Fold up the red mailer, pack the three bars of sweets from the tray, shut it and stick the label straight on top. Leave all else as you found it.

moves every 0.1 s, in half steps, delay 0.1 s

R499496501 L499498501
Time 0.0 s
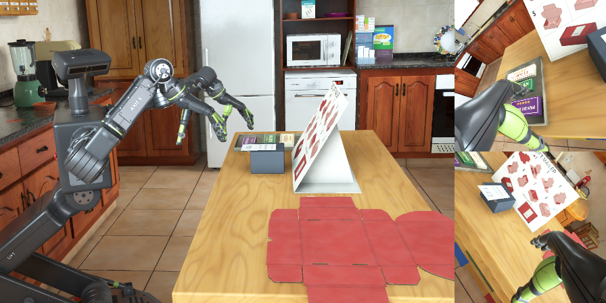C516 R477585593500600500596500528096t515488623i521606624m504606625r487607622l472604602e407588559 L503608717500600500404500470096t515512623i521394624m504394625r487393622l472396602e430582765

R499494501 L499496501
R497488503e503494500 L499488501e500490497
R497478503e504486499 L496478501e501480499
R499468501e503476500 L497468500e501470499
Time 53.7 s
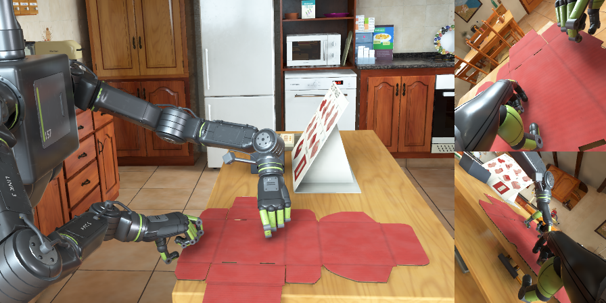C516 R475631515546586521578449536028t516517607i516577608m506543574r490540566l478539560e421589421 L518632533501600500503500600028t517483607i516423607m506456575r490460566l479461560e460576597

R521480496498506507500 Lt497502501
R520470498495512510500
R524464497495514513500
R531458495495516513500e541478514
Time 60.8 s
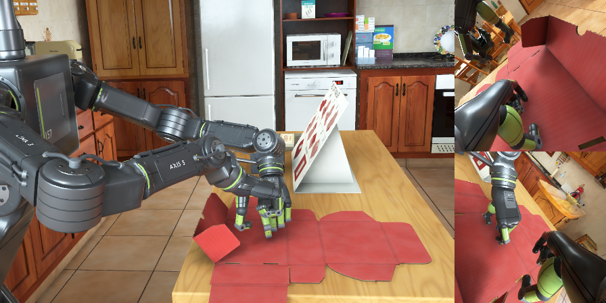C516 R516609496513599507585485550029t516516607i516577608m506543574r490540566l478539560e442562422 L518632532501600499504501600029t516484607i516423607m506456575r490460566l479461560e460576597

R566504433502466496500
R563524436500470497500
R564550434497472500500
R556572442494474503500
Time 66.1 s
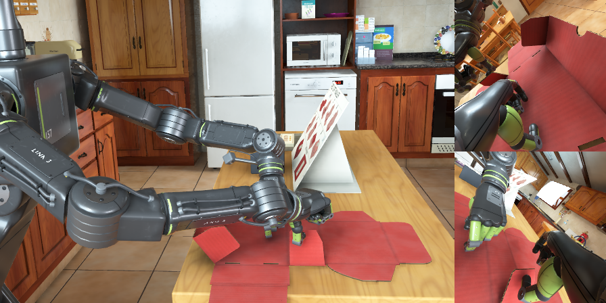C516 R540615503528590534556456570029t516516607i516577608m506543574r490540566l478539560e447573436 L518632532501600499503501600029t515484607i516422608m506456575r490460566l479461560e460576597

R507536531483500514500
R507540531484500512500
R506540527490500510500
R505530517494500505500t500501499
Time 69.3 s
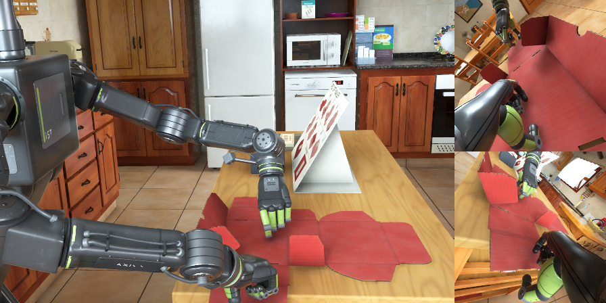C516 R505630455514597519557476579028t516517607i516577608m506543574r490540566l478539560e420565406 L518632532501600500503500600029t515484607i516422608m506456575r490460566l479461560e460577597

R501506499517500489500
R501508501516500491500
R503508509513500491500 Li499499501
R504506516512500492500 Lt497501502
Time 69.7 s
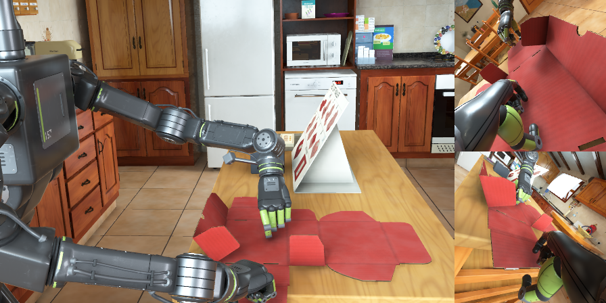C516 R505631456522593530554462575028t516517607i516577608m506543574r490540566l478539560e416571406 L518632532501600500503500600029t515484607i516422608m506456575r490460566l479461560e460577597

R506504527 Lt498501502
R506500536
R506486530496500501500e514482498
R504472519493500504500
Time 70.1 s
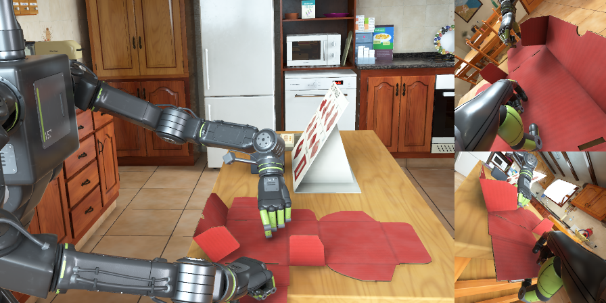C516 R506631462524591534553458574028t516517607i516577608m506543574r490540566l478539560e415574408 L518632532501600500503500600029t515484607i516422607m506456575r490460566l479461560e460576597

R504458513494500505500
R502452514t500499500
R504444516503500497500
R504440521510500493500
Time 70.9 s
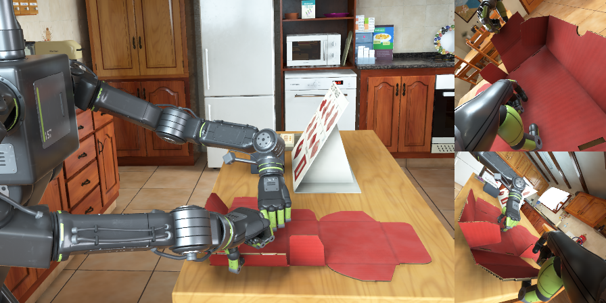C516 R507609471529587540551451570029t516516607i516577608m506543574r490540566l478539560e415566404 L518632532501600500503500600029t515484607i516422608m506456575r490460566l479461560e460576597

R510446570499498501500t500501500e538460506
R512454577494498505500
R511466582493500507500
R510476584494500505500
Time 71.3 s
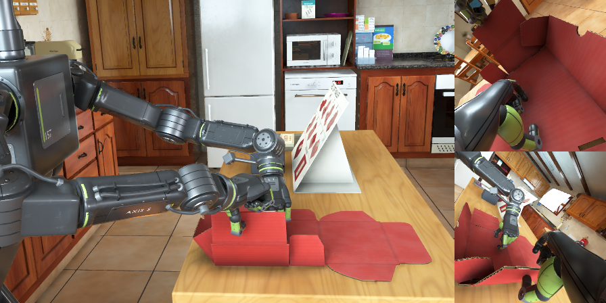C516 R508599484528588539551452572029t516516607i516577608m506543574r490540566l478539560e423558405 L518632532501600499503500600029t515484607i516422608m506456575r490460566l479461560e460577597

R509490582493500507500t501500500
R509502577491500505500
R509508565493500507500t502501499
R508508550494502505500
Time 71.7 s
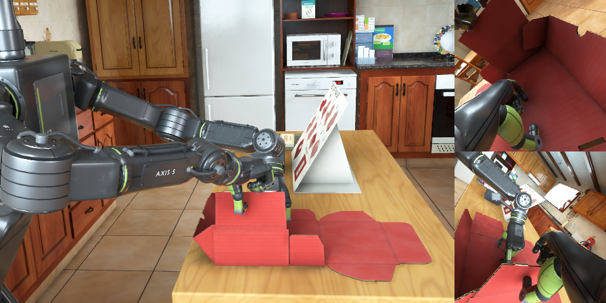C516 R510596502524592532552460575030t514515607i516577608m506544575r490540566l478539560e435551412 L518632532501600499503501600029t515484607i516422608m506456575r490460566l479461560e460577597

R505502526497502503500t504502499
R503494503498500504500t503501499m500499499
R502476482496498504500 Lt498501502
R501462469493496504500
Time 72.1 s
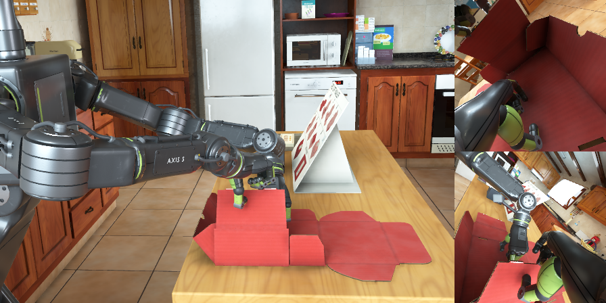C516 R510595506521593529554464576028t517517606i516577608m506543574r490540566l478539560e440548416 L518632532501600499503501600029t515484607i516422608m506456575r490460566l479461560e460577597

R500462470494496505500e488478487 Li500500501
R501474480496496504500e492482491
R503488492t499499500
R501498499
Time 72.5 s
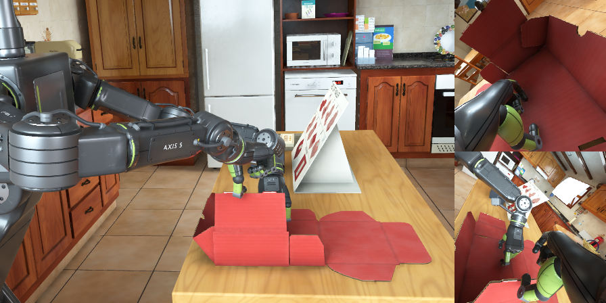C516 R510588501518595526553468579028t518518606i516577608m506543574r490540566l478539560e438544414 L518632532501600499503501600029t516484607i516422608m506456575r490460566l479461560e460576597

Rt499499500 L494538505
Li500501501
hold
Lt498501502
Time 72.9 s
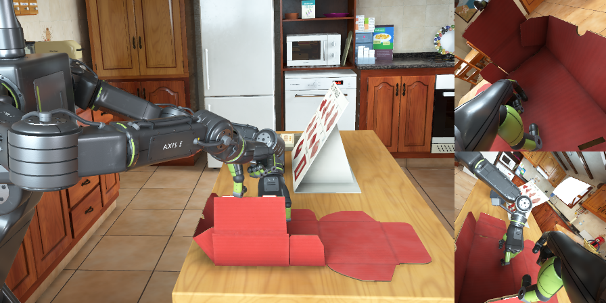C516 R510588501518595526552469579028t516517607i516577608m506543574r490540566l478539560e438544414 L518632532501600499503501600029t515483607i516422607m506456575r490460566l479461560e460576597

R503492503497498503500
R503484506494496503500
R504480510491494505500
R502482517490490507500
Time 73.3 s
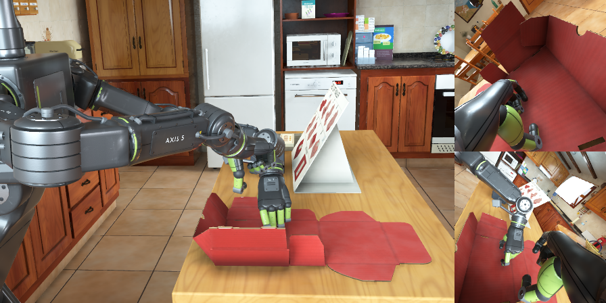C516 R509586501516596524551472581028t516517607i516577608m506543574r490540566l478539560e439543415 L518632532501600499503500600029t515483607i516422607m506456575r490460566l479461560e460576597

R503488524490486507500
R502496526490486507500
R504500521491490505500 Li500502501
R502500514494494503500
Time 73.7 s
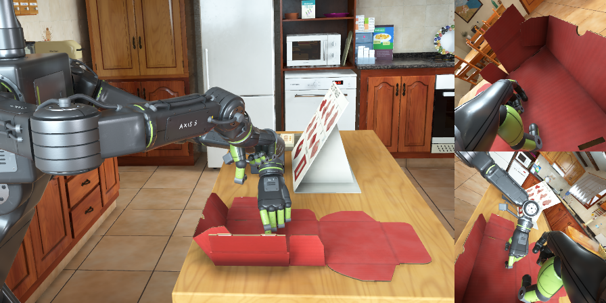C516 R509584506509598517545480587028t516517607i516577608m506543574r490540566l478539560e444541420 L518632532501600499503501600029t515483607i516422607m506456575r490460566l479461560e460576597

R501500507
R503500503
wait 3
Rt501498504i500503506m500500505r500500501
Rt503491512i500512514m499503520r500499513l501499504 Li500503501
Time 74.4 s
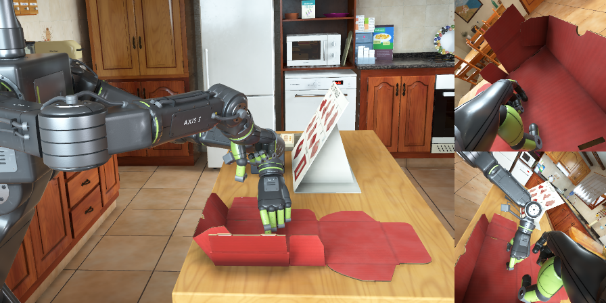C516 R509584507508598516543482588028t516517607i516577608m506543574r490540566l478539560e446540422 L518632532501600499503501600029t515483607i516422607m506456575r490460566l479461560e460576597

Rt500482516i502522515m498524541r498511539l501500525
Rt498477511i504523508m498555543r497544552l497524545
Rt498482504i505513502m499552527r496560539l492559538
Rm500537507r500548514l493561514
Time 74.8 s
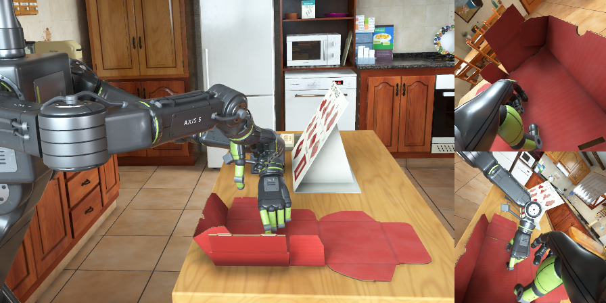C516 R509584507508598516543482588071t517498623i518601624m504568618r488553609l479541589e446540422 L518632532501600499503500600029t515483607i516423607m506456575r490460566l479461560e460576597

Rt499496500i501501500m500516500r501526500l497535497
Rr501512498l500514494
Rt499499500
Rl500504498 Lt498501503
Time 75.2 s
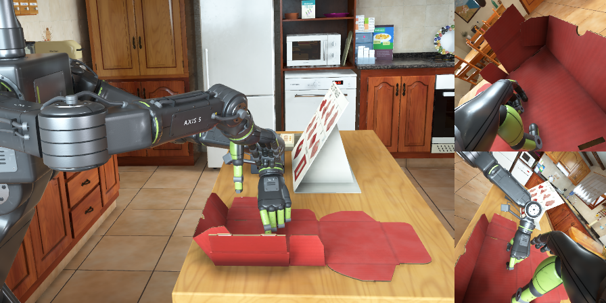C516 R509584507508598516543482588096t515488623i521606624m504606625r488604623l472601604e446540422 L518632532501600499503500600029t515483607i516423607m506456575r490460566l479461560e460576597

hold
Li500501501
Rt500509501i500486501m500491500r500491500l500493504 L496532504
Rt500511501i500483501m500488500r500488500l500491505 L496520504
Rt500514501i500486501m500488500r500489500l500491504 L497496503
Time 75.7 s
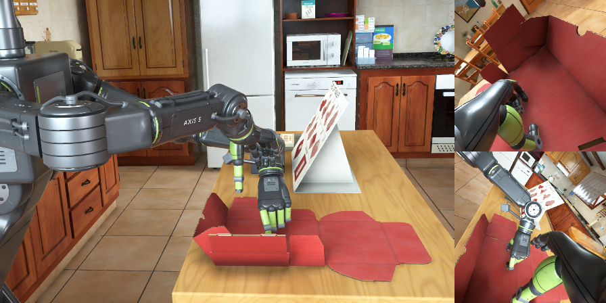C516 R509584507508598516543482588096t515488623i521605624m504606625r488606622l472604602e446540422 L518632532501600500503500600029t515483607i516423608m506456575r490460566l479461560e460576597

Rt500512500i500487500m500488500r500489500l501490504 L500460500500500503500i499501501
R496500501499498501500t500512500i500487500m500488500r500489500l500492503 L501422499497498500500t498501501i499500500
R491504505497494500500t500511500i500489500m500488500r500489500l500484502 L497398497497496500500t501500498i500499499
R490512510493488501500t500511500i500495500m500488500r500489500l500488500 L486404508496488498500t502499497
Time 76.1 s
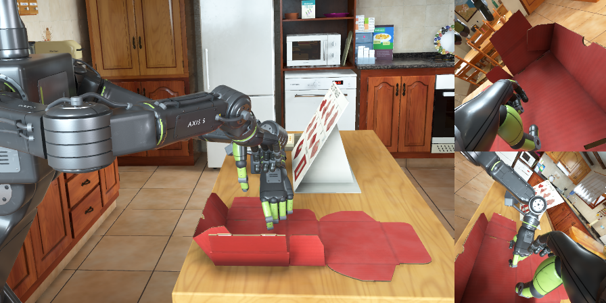C516 R510585507507599516543483589061t515507624i521581625m504587625r488588622l472590609e446540422 L519624532500600500503500600029t513484610i516424609m506456575r490460566l479461560e461573599

R492526515489482502500t500510500i500495500m500489500r500488500l500491499 L467430529492476497500
R494540520484476504500t500508500i500496500m500495500r500495500l500498499 L449462548487466495500
R494554522483474505500t500502500m500496500r500495499l500497500e531514545 L440484556483460494500t501500500e435520612
R492562521484476504500m500499500 L436494557483460494500
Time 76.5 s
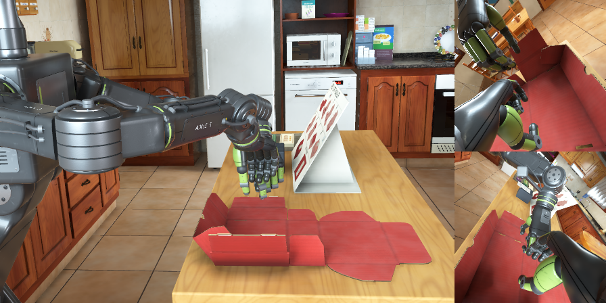C516 R509590509504600509531491594039t515520625i521573625m504574625r488574622l472576609e450542427 L513608537503600495486506599029t515483607i516423608m506456575r490460566l479461560e456572614

R495570513489484502500t500507498i500495499m500496499r500498500 L433496557483460494500
R496576504494492503500t500503500i500498500m500499500 L435494553483460494500
R497578500t501508499i500496500m500498500 L436496552483460494500
R499574499t500498500i501502500m500501500e501536513 L436496552483460494500
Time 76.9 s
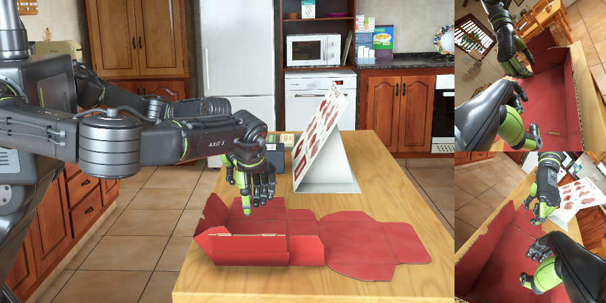C516 R508606512500600500519500598031t515524624i520569625m504571625r488572622l472574609e454548434 L499607549512598484458520588029t516483607i516423608m506456575r490460566l479461560e438574637

R497568497t500497500 L435498553483460494500
R496558498i500503500m500501500 L442510546485466495500
R497542500 L459540530489476497500
R500524500 L478558515496486498500
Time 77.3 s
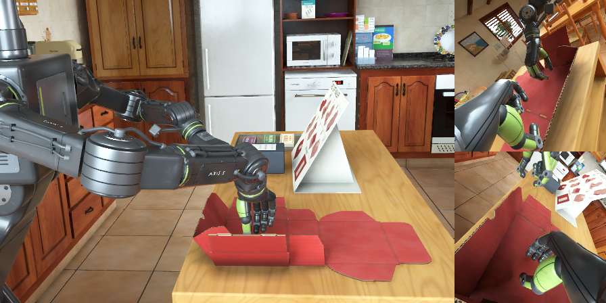C516 R508621512500600500519500598033t515523624i521571625m504571625r488572622l472574609e454556436 L487607560523595477436532570029t516483607i516423608m506456575r490460566l479461560e417571651

R500510497 L490552504
L499532499
L499514499500500500500
hold
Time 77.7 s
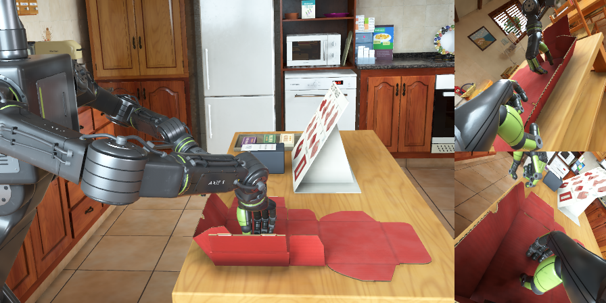C516 R508625512500600500519500598034t515522624i521571625m504572625r488572622l472574609e454558437 L484618562524594476432534565029t516483607i516423608m506456575r490460566l479461560e412574651

hold
R499498499
hold
hold
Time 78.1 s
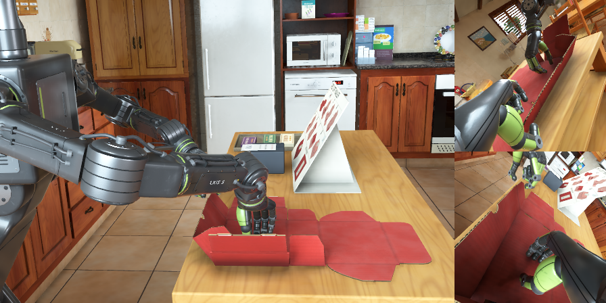C516 R508624512500600500519500598034t515522624i521571625m504572625r488572622l472574609e454558437 L484618562525594476432534565029t516483607i516423608m506456575r490460566l479461560e412574651

L499498496
hold
hold
hold
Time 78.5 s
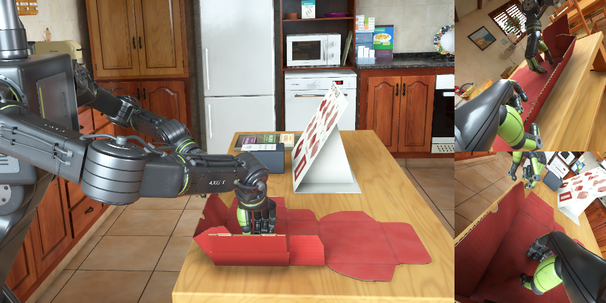C516 R508625512500600500519500598034t515522624i521571625m504572625r488572622l472574609e454558437 L484618562525594476432534565029t516483607i516423608m506456575r490460566l479461560e412575651

R497500500
R497506500
R499512499
R497512497
R497516497
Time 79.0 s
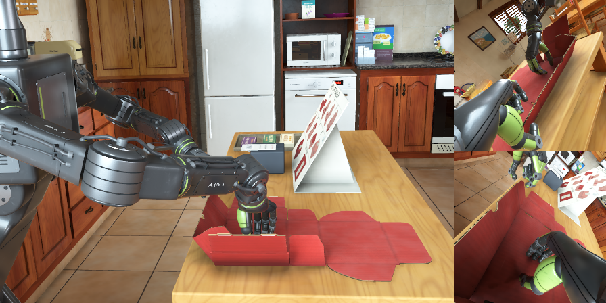C516 R508626512500600500519500598034t516522624i521571625m504572625r488572622l472574609e454559437 L484618562525594476432534565029t516483607i516423608m506456575r490460566l479461560e412575651

R497522497t499500501
R497526497t499499501i500501500 L500498497
R496532496t499504500i500499500m500499500
Rt499508499i500496500m500498500
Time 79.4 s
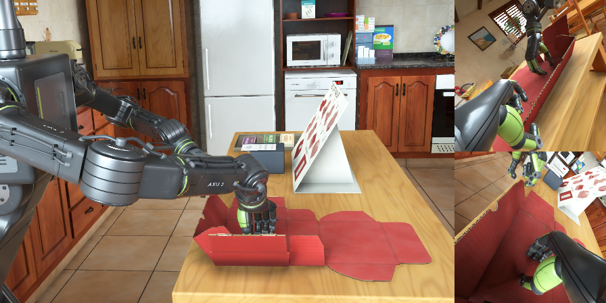C516 R508626512500600500519500598035t516521624i521571625m504571625r488572622l472574609e454559438 L484618562525594476432534565029t516483607i516423608m506456575r490460566l479461560e412575651

R494534497t500512498i500494499m500497499
hold
Rt499511498i500495499
R494532497t499509499i500498500
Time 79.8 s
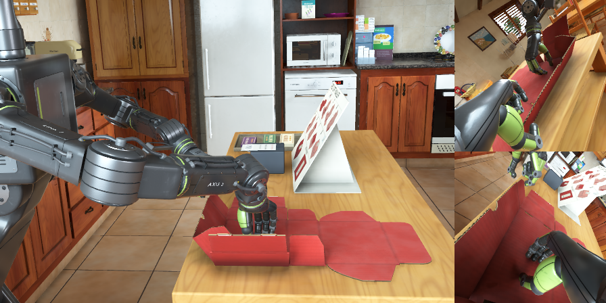C516 R508626512500600499520501598030t517523623i521568624m504568624r488572622l472574609e454559438 L484618561525594476432534565029t516483607i516423608m506456575r490460566l479461560e412575651

R493534498t499506500i500500501m500501501 L506502500
R494536500t499505500 L513510496
Rt499504500i500501500 L524520491
Ri500503500m500502500 L534526487
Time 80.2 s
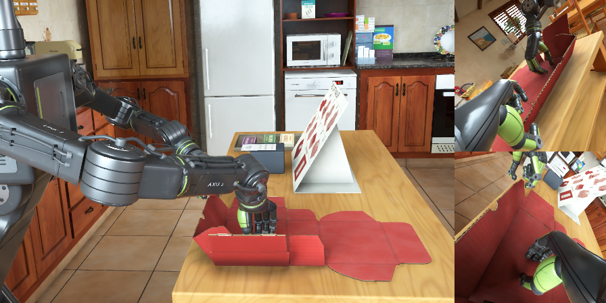C516 R508626512500600500520500598031t517522624i521566625m504569625r488572622l472574609e454559438 L485619561525594476432534565029t516483607i516423608m506456575r490460566l479461560e413576650

R494536497t498503500 L541520489500494500500
L543500496500486500500
Rt499505500i500502501m500501501 L542482499500480500500
Rt499508499i500500501m500500501 L542474499500478500500
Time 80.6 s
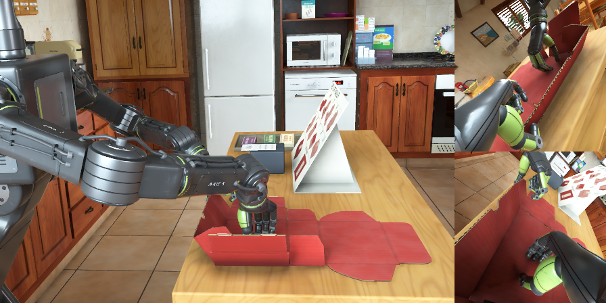C516 R508626512500600499519501598031t517522623i521567624m504569624r488572622l472574609e454559438 L493621559526594478428534560029t516484607i516423608m506456575r490460566l479461560e417582645

Rt499509499 L540476496501478501500
Rt499508499i500501500 L537480490503480503500
Rt499506500i500502500m500501500 L536484483503480506500t499499499
Rt498505500 L533486477504480507500
